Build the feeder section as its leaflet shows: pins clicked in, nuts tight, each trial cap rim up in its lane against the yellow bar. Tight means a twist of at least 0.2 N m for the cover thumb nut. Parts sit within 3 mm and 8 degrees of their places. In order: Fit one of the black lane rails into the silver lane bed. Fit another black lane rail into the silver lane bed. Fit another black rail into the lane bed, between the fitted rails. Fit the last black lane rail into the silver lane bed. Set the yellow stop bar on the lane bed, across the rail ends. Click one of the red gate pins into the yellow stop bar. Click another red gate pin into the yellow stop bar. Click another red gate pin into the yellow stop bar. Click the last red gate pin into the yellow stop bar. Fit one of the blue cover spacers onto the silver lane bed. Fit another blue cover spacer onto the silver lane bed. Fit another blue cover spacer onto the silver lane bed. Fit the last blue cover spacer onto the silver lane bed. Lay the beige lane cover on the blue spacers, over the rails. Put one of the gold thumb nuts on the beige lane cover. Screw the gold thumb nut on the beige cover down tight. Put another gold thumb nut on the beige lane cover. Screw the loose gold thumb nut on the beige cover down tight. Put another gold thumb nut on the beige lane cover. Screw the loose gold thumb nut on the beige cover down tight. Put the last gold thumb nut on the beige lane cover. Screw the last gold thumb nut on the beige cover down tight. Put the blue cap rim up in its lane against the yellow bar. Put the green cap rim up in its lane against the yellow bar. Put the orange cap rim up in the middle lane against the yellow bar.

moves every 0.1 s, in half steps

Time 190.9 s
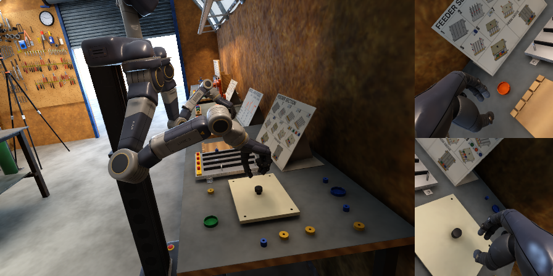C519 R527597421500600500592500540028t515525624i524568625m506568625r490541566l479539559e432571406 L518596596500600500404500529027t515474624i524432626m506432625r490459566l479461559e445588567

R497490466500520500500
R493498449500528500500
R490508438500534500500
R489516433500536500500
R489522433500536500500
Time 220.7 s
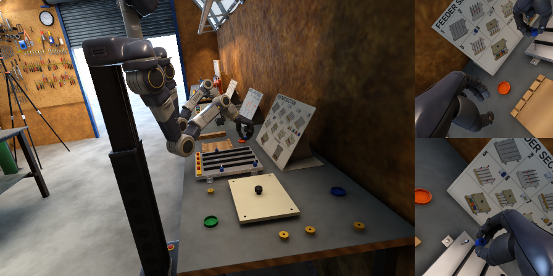C519 R535608538499600500595501531010t514534624i524560625m506557625r490543557l478541552e461584474 L518596596500600500404500529027t515474624i524432626m506432625r490459566l479461559e445588567

R490506524
R494504510
Ri499496499
Rt500508498
hold
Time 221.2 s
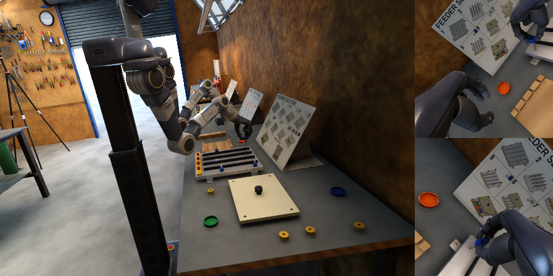C519 R533610542499600500595501531010t514534624i524560625m506557625r490543557l479542552e461583476 L518596596500600500404500529027t515474624i524432626m506432625r490459566l479461559e445588567

Rr500500499l500500499
hold
R498500496501500498500
R497504494504500498500
R497508494504500498500
R499510495
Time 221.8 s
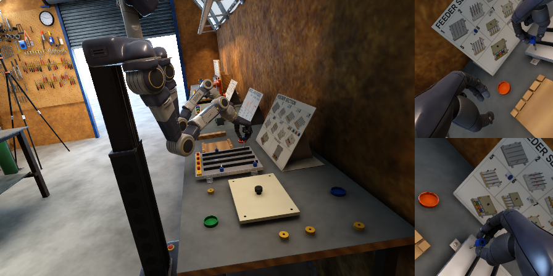C519 R533611541501600501595499531010t514534624i524560625m506557625r490543556l478541551e460584474 L518596596500600500404500529027t515474624i524432626m506432625r490459566l479461559e445588567

R499508497
R498508499
R498510499
R497512498
R498510496
